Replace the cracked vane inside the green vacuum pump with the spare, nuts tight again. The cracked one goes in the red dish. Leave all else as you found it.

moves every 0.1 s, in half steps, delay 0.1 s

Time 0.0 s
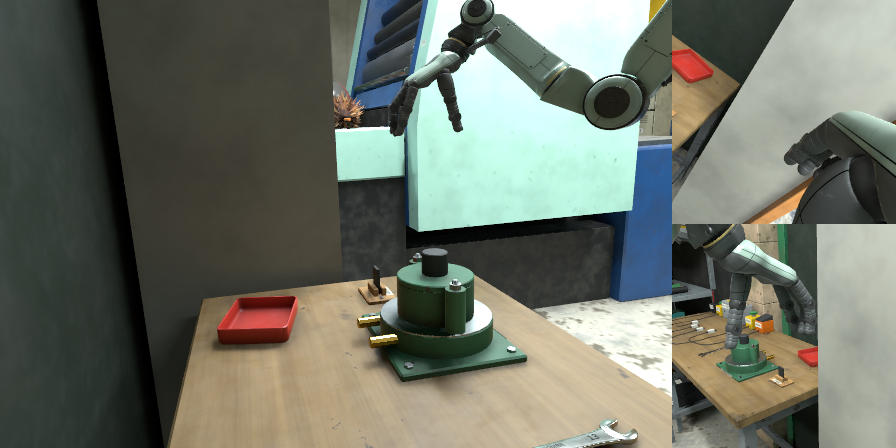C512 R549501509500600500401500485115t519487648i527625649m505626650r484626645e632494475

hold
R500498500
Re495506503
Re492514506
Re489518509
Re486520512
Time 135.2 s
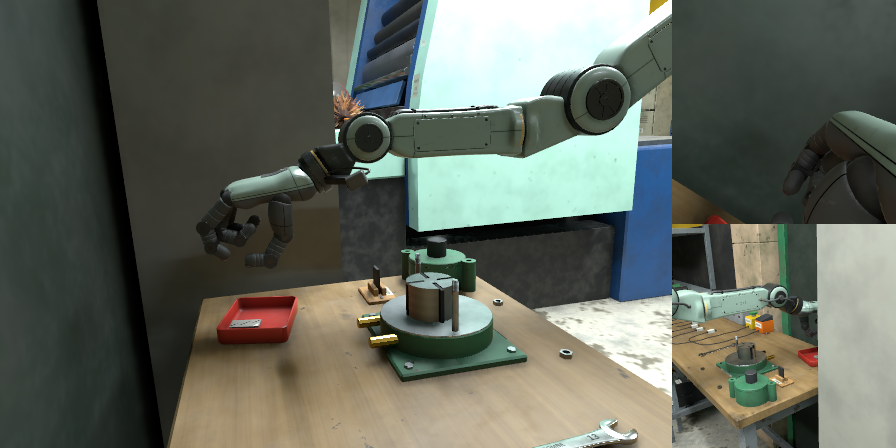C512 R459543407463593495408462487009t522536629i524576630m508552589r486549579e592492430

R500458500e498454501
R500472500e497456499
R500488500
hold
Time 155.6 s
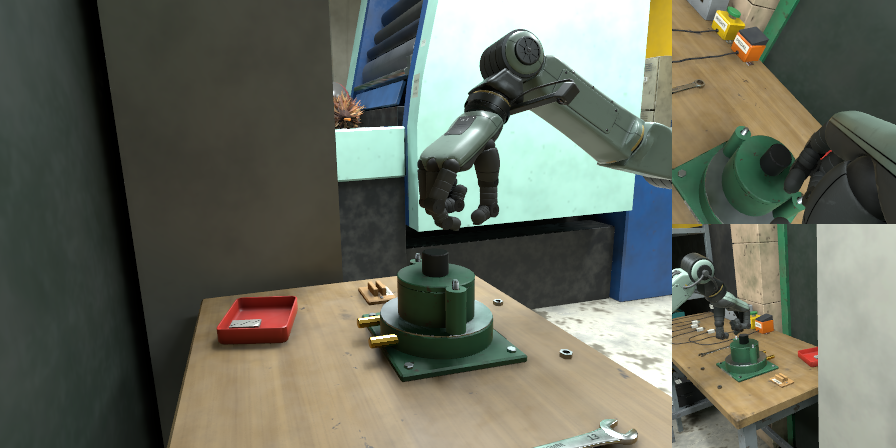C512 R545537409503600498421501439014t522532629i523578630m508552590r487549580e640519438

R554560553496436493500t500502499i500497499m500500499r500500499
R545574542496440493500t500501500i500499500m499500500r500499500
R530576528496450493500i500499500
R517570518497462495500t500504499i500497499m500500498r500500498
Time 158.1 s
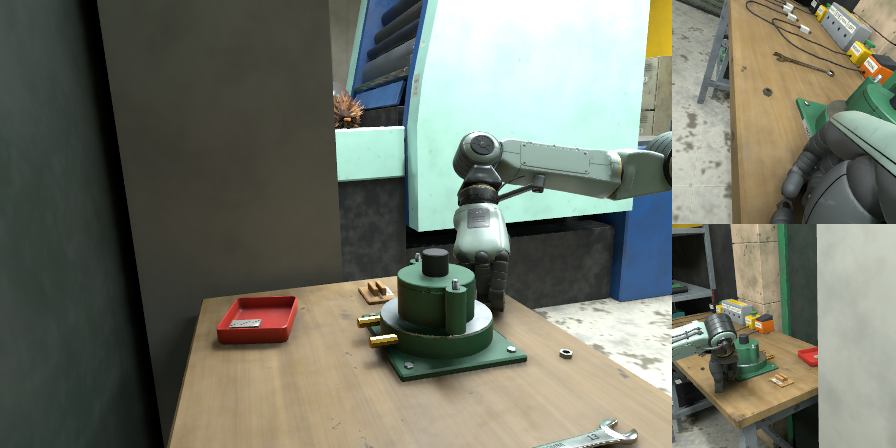C512 R558571419510599496465500406003t522540628i524572631m508552590r487548580e644520443

Rt500503500i501495500
Rt500500499i500500499
Rt500502498i500498498m500500498r500501498
Rt501505497i501496497m501500496r500500496
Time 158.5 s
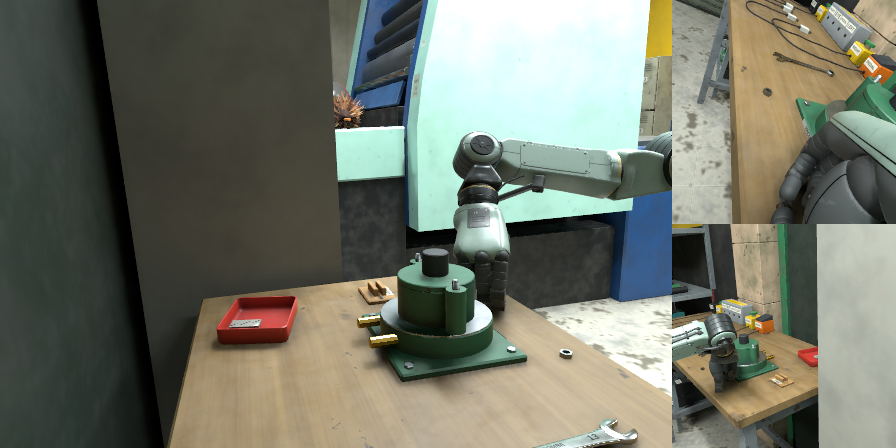C512 R558571419510599496465500406000t522541629i525569631m508552590r487548580e644520443

Ri501495498
Rt501506498i501494498m500500496r500500496
Rm500500496r500500497
Rm500500496r500500497
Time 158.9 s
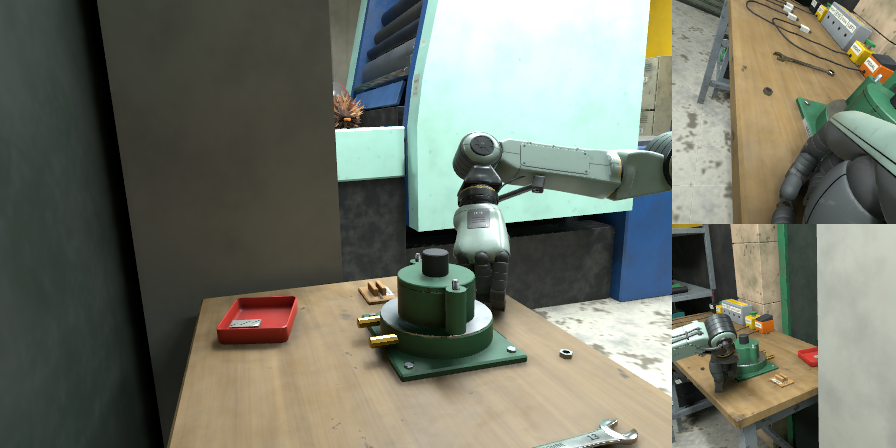C512 R558571419510599496465500406000t522542628i525569630m508552585r487548575e644520443

Rm500500496r500500497
Rm500500496r500501497
R500500500
R500498500m500500497r500501497
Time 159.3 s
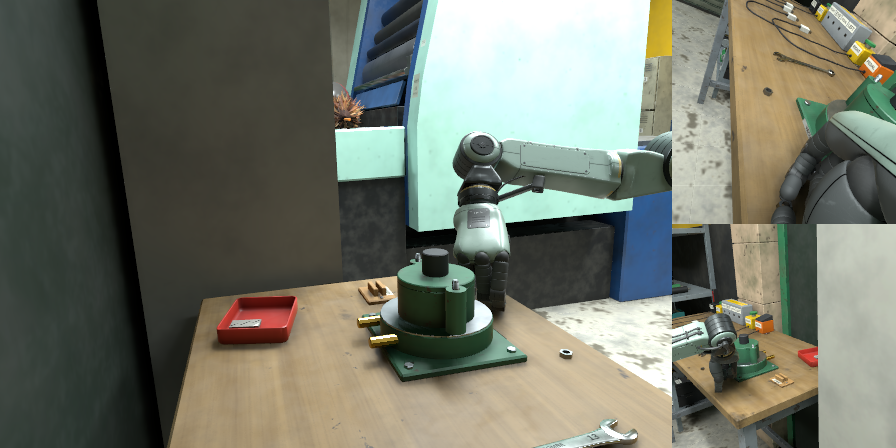C512 R558571419510599497465500406000t522542628i525569630m508552580r487549571e644520443

R500496500
R500494500t501506498i501493497m500501498r500501498
R500486500
R500476500m500502498r500502499
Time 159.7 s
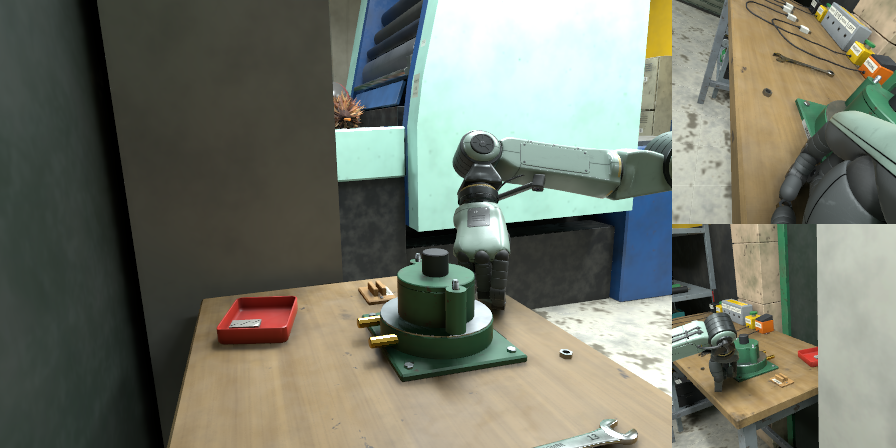C512 R558570419510599497465500406000t522542628i525569631m508553577r487550569e644520443

R496456498
R489434495
R472416490
R452408481500498500500
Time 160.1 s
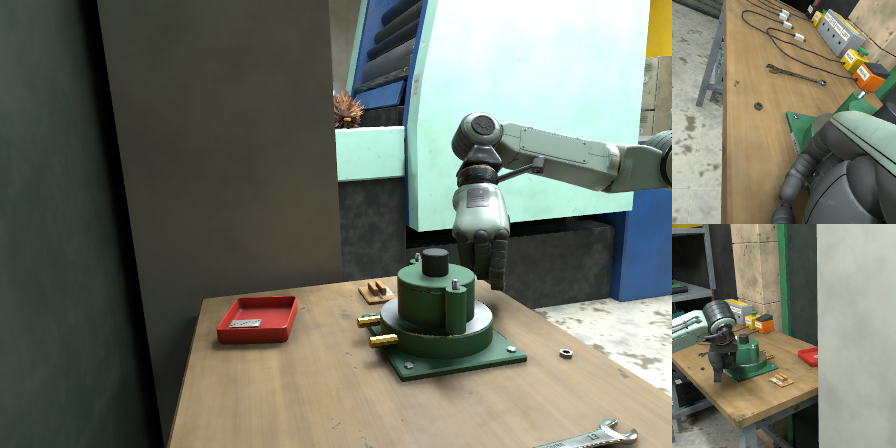C512 R557560419509599497465500407001t522541628i525568631m508554575r487552568e642520443

R433416475500496500500
R421432471499496498500
R415446470
R415456470500498500500
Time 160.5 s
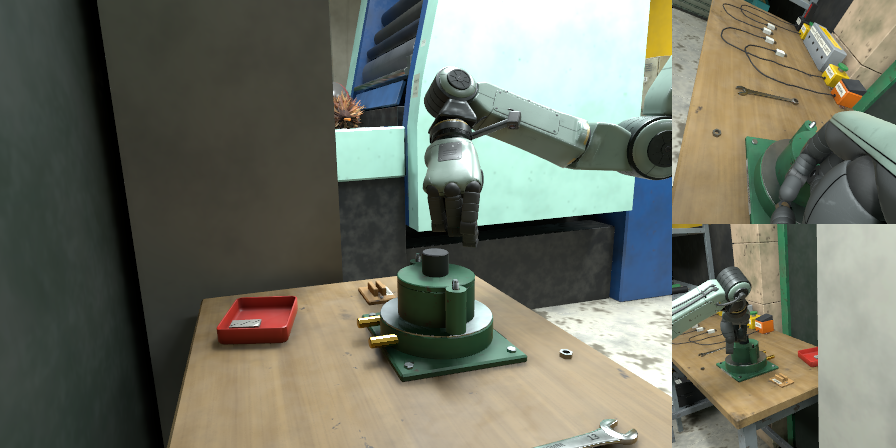C512 R541541413510599497467500406001t522541628i525568631m508554575r487552568e620509442

R426474472
R437492477
R461514485
R484526494499500503500
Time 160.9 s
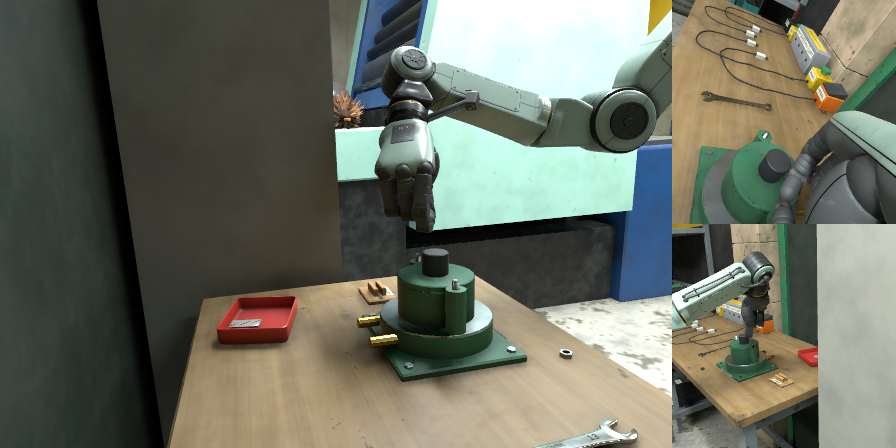C512 R525536407511599497468501405001t522541628i525568631m508554575r487552568e607499440

R498522501
hold
hold
hold
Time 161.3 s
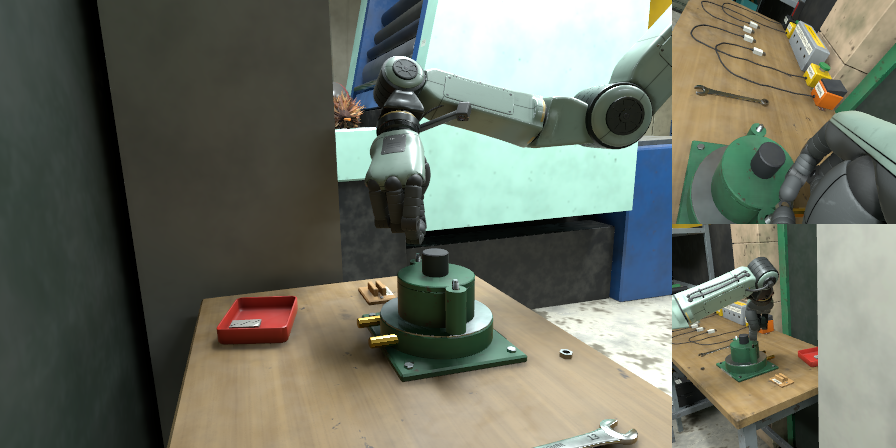C512 R524540407510599497468500405001t522541628i525568631m508554575r487552568e608500440

R499514498
R499528498
R502528499
R503520501
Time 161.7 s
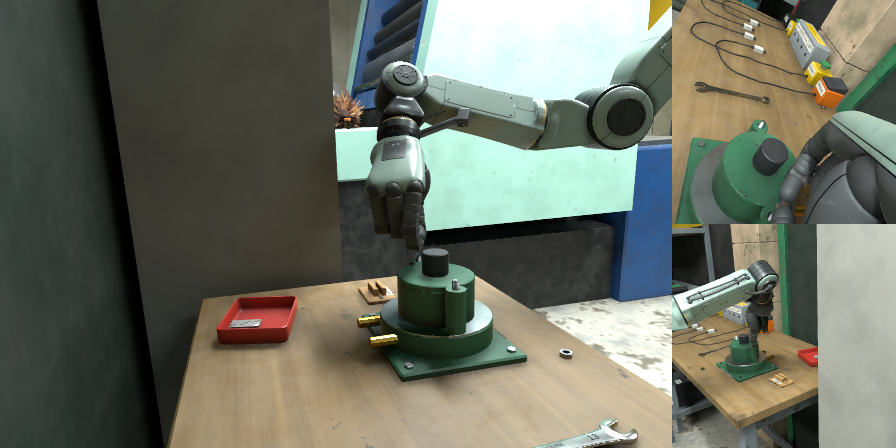C512 R524544407510599497468500405001t522541628i525568631m508554575r487552568e609501439

R500512500
R500508500
hold
hold
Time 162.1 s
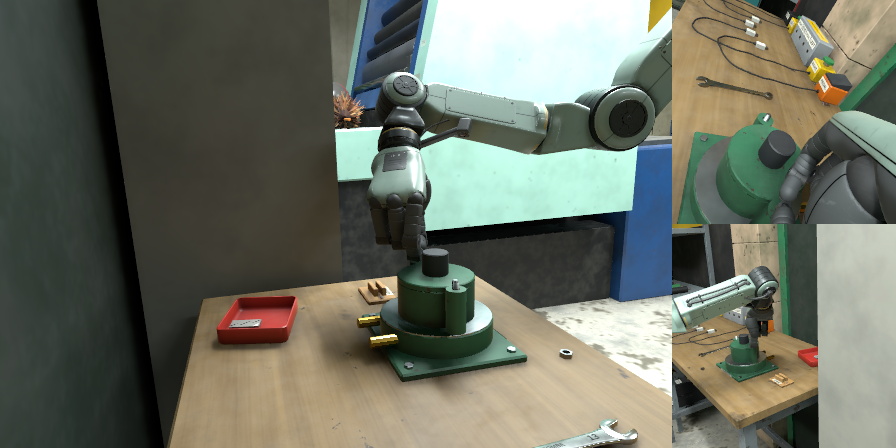C512 R524546407510599497468500405001t523541628i525568631m508554575r487552568e609501440

R498504501500534500500
R499504503500568500500t501507498i501493496
R501504502500578500500
R501504502500576500500
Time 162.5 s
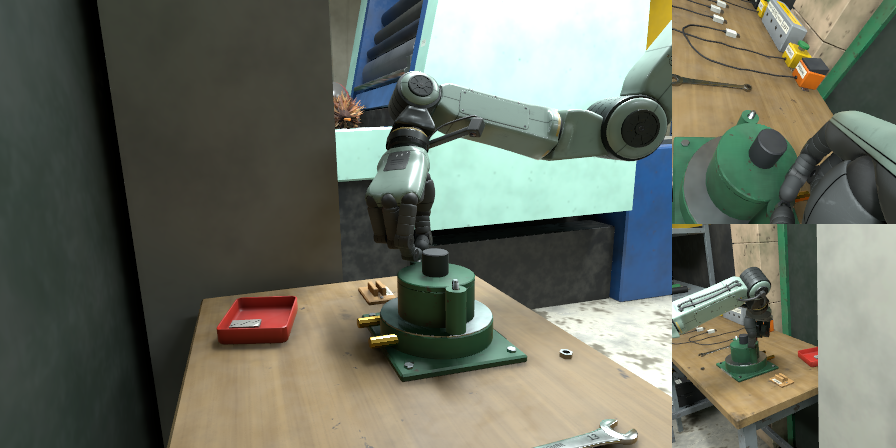C512 R524546407509599494445500416001t523541628i525568631m508554575r487552568e616506439

R501504502500574500500
R503504501500572500500
R503504501500568500500
R503504501500568500500
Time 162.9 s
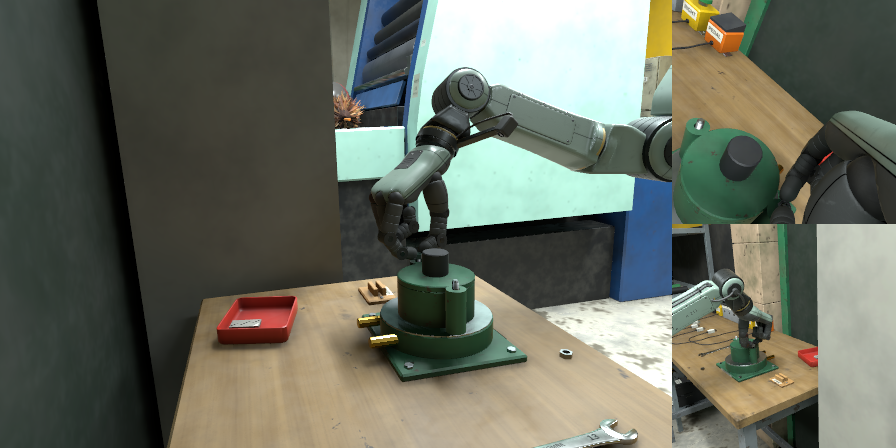C512 R524546408504599490406500465001t523542629i524569631m508554575r487552568e631515435

R503504501501568502500
R502504499501568502500
R502504499500568500500
R502504499500568500500
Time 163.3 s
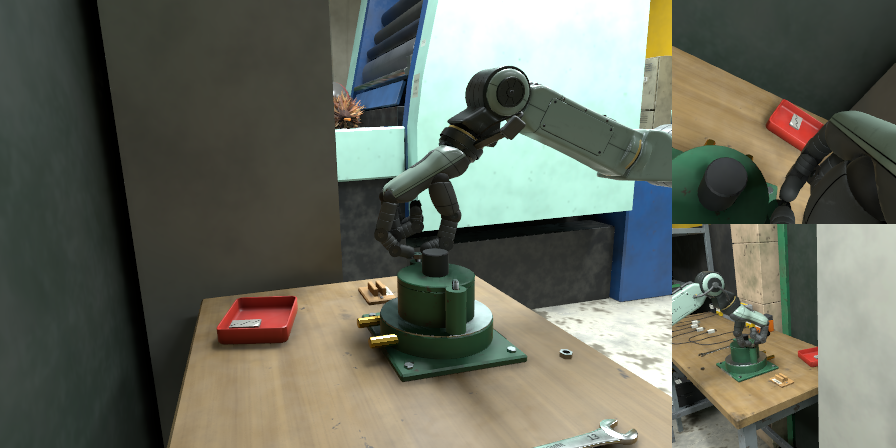C512 R525546408498599489401500516001t523542629i524569631m508554575r487552568e636517430

R502504499502570499500
R502504499502572499500
R502504499500574500500
R502504499500572500500t500506498
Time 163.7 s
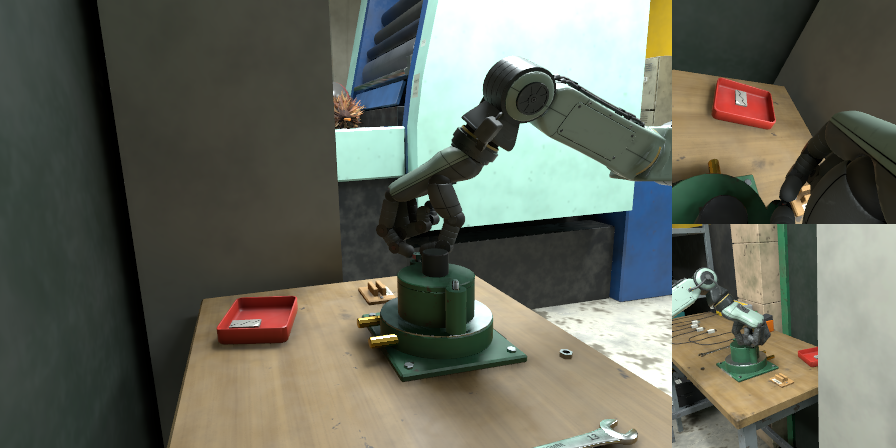C512 R525546408493599492423500564001t523542629i524569631m508554575r487552568e631514423

R500504500502530499500t500503499i501497498
R498502501502468499500t500499500i500501500
R499502503502434499500
R499502503500428500500t500499500
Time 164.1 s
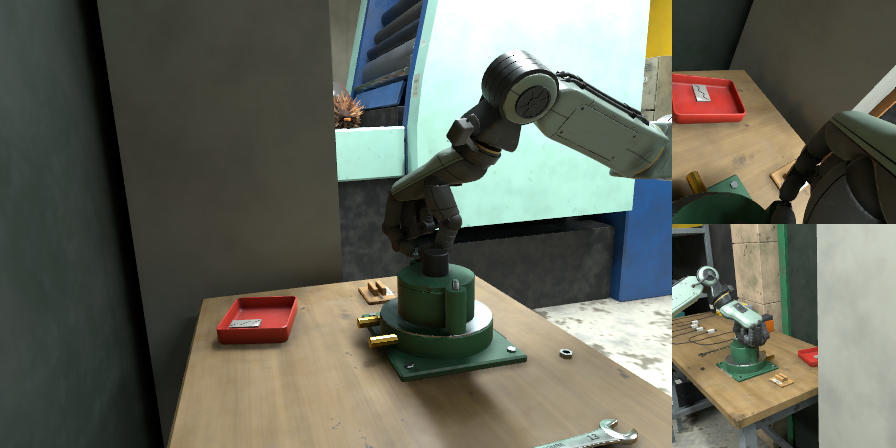C512 R525546408493599492426500567002t523541628i525569631m508554575r487552568e633515424

R498502501498430501500t500499500i500501500
R497500499498430501500t500498500i500502500
R497500499500430500500t500495500i499505500
R498500501500432500500t500495500
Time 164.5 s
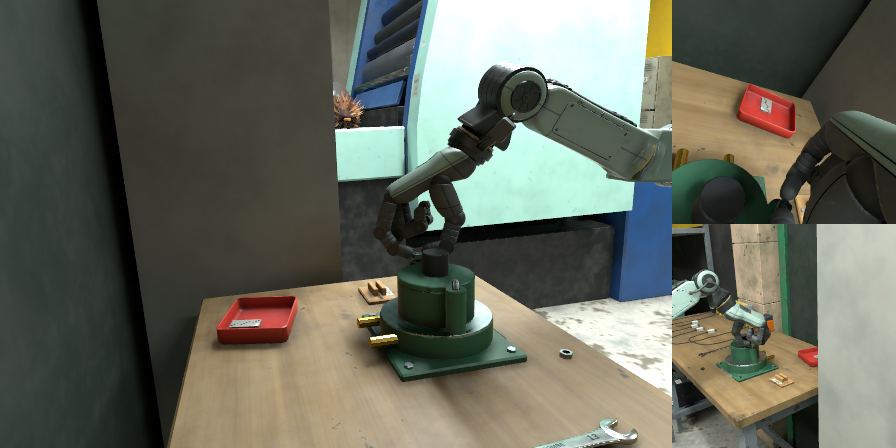C512 R525546408497599490403500526004t523540629i524570631m508554575r487552568e636517430

R498500501498432501500t500497500i499504500m500499503r500499502
R497498499498432501500t500501500m500499507r500498506
R496498498498432501500r500497508
R497498499497432499500m500500507r500498508
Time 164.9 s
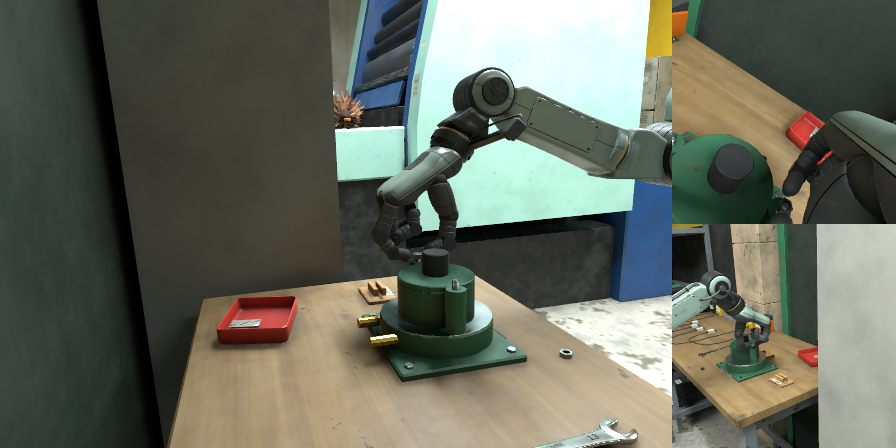C512 R524546408503600491403500474010t523536629i523576631m508553578r487551570e632516435

R499500498499430498500i500499500m500500507r500499506
R499498498499428498500m500499507r500500504
R499498498499424498500t500503500i501495500
R499498498498422501500t500504500i501495500
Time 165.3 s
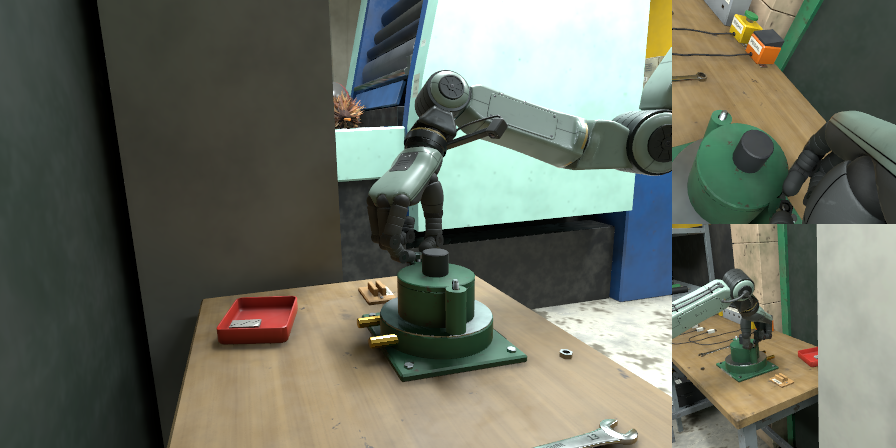C512 R524546407508599494436501423008t522537628i524575631m508553589r487548579e617507439

R499498498498436501500i501495500
R500498500499468498500t500498500i501495500
R502498499499492498500i500495500
Ri500497500
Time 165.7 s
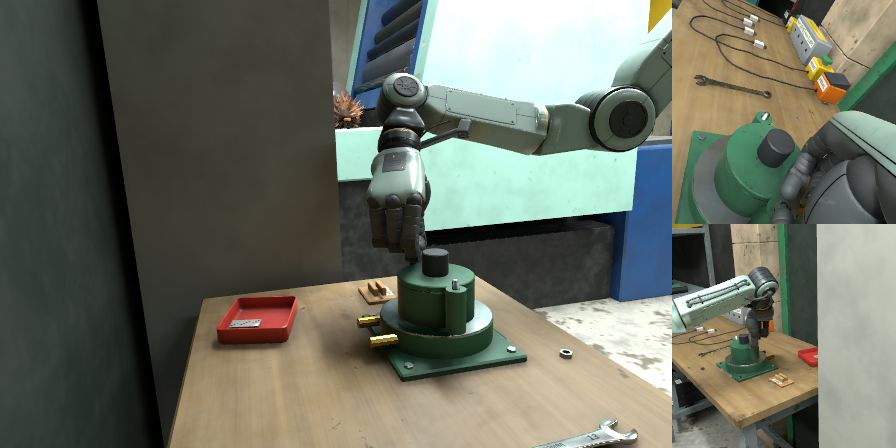C512 R524546407509599497468500405002t523540629i525569631m508552589r487549580e609501440

Rt500503499i500498498m500500499r500500499
R498500501500506500500t500506498i501496497m500500496r500500497
R499500503500534500500t500508497i501494496r500500496
R501500504502566499500m500500496
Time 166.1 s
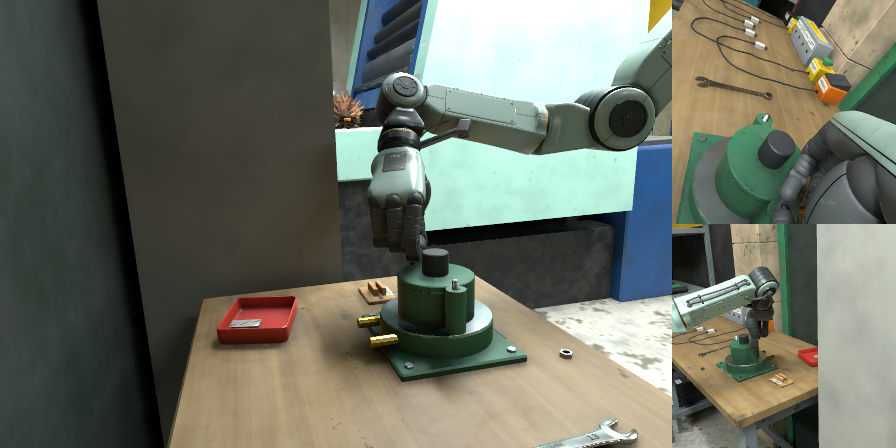C512 R524546407510599496463500407001t523540628i525567630m508552587r487549578e612503440

R502502503500576500500t500507498i501493497m500500496r500500497
R502502503500576500500m500500496r500500497
R504502502500574500500m500500496r500500497
R503504501501570502500i502492496m500500496r500500497
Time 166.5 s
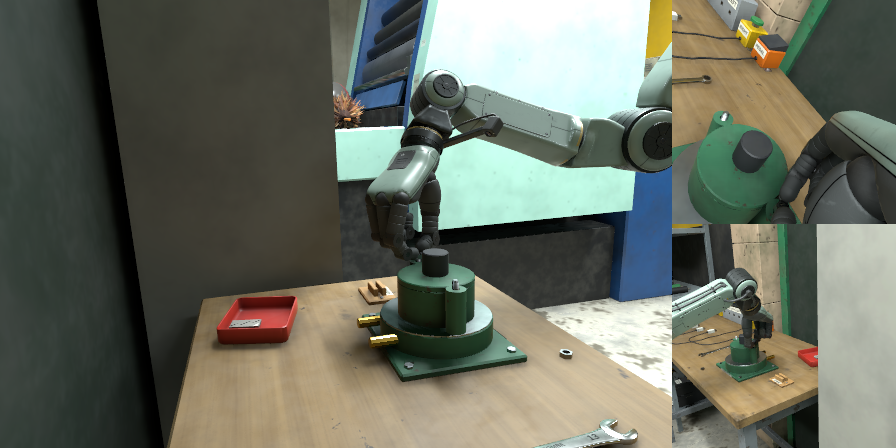C512 R524546408507599492419500442000t522541628i524568631m508552582r487549574e626513437

R503504501501568502500t501506497m500500496r500501497
R503504501500568500500
R504504499500568500500m500501497r500501497
R504504499500568500500
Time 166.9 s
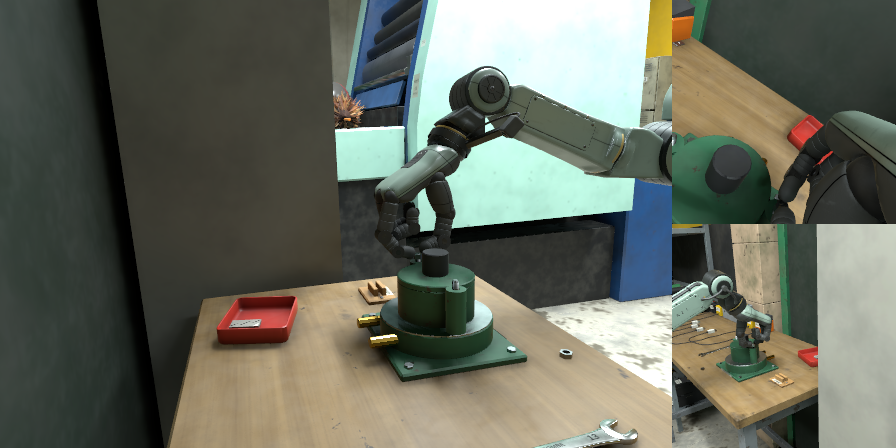C512 R524546408502599490401500484000t522541628i525568631m508553578r487549571e633516434

R503504498500568500500
R503504498502568499500m500501499r500502498
R503504498502568499500
R502504496502570499500
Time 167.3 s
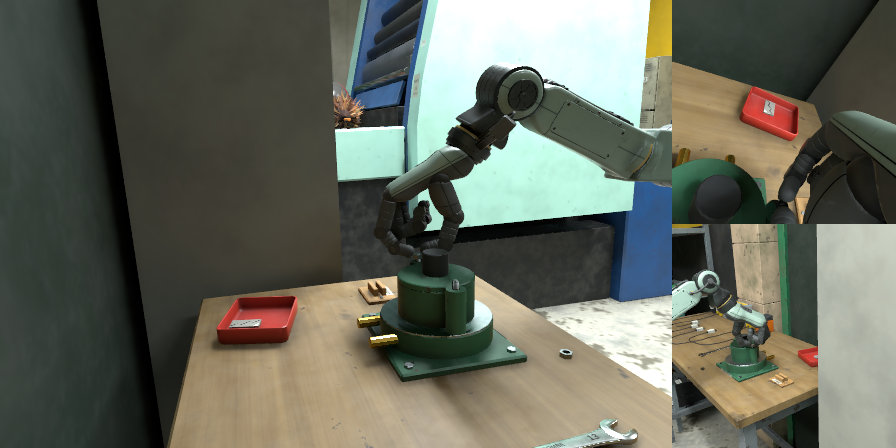C512 R525546408496599490406500535001t523541628i525567631m508554576r487550568e635517429

R502504496502574499500
R502504496500574500500t501506498i501493496
R501502497501528502500t500503499i500497498
R498502497502468499500t500499500i500501500
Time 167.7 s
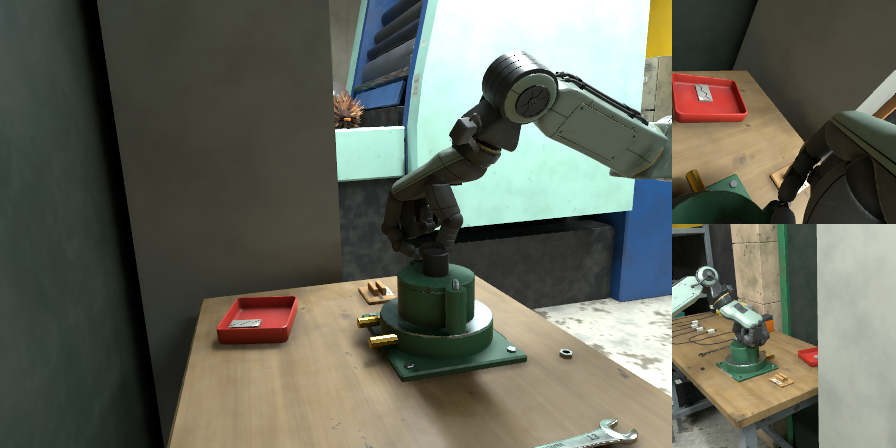C512 R525546408491599493439500579001t522541628i525567631m508554575r487552567e629512421

R497504499501434497500
R497502499500426500500i500501500
R498502501500428500500t500498500i500501500
R499502498500430500500t500497500i500502500
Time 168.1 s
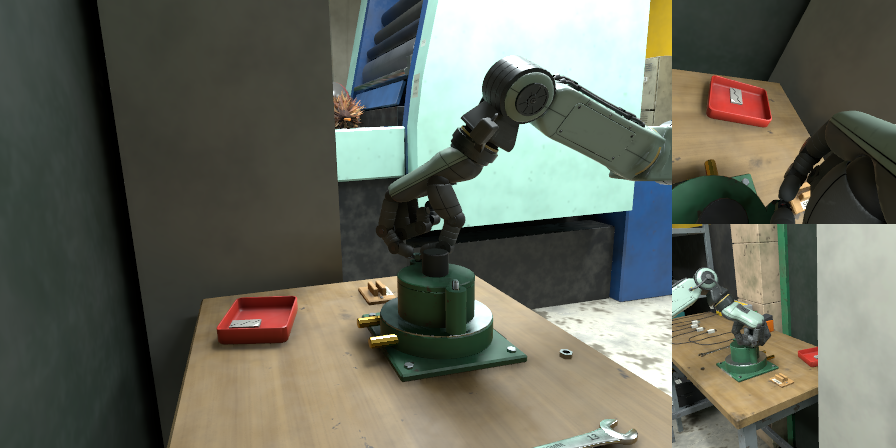C512 R525546408495599491414500550003t522540628i525569631m508554575r487552567e634516426

R499500498498432501500t500494501i500505500
R498500501498432501500t500496500
R498500501498432501500t500499500i499505500m500499505r500498505
R497500499498432501500t500502500i499502500m500498509r500497507
